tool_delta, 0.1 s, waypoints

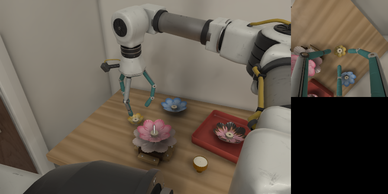R -55 399 596, -2 99 13, 30 -12 95, 68, tips 0 -40 200, 35 20 200, -36 20 200. Camera 487, -2 52 85, 100 4 0

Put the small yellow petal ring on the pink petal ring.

R505504532510493510501t500500500i500500500m501500500
